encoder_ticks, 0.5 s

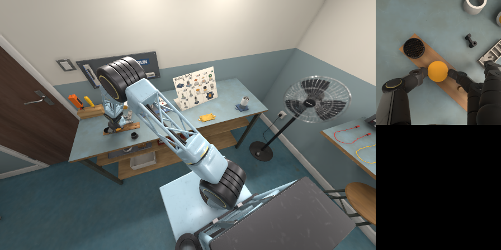R joints -28 52 2 91 -10 9 100, 809 418 31, 41 22 -89, 48 -88 0, 46, tips 0 -38 176, 30 111 168, 0 32 177, -30 112 168. Torso joints 562. Base. Camera 7 171 857, 55 -27 -79, -43 -90 0
1731,2645,2071,3085,1935,2150,3181,46,0,-38,176,30,111,168,0,32,177,-30,112,168,562,0,0,2048

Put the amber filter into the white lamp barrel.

1728,2636,2067,3088,1936,2157,3181,32,0,-33,175,30,102,174,0,28,177,-30,102,173,562,0,0,2048
